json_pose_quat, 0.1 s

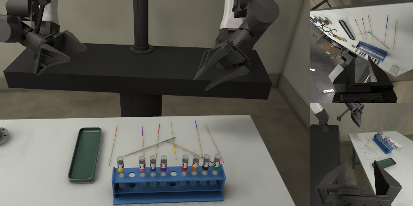R 248 -150 179, 29 87 -39, 95 -30 4, 75. L 328 196 152, 59 -59 -55, 15 75 -64, 37. Camera 964 113 537, -81 -5 -58, -7 100 1
{"right": {"position": [0.248, -0.150, 0.179], "rotation": [0.311, -0.667, -0.502, -0.454], "gripper": 0.075}, "left": {"position": [0.328, 0.196, 0.152], "rotation": [0.322, -0.040, 0.879, -0.349], "gripper": 0.037}}

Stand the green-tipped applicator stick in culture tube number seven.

{"left": {"position": [0.351, 0.166, 0.122], "rotation": [0.268, 0.089, 0.911, -0.299], "gripper": 0.027}}
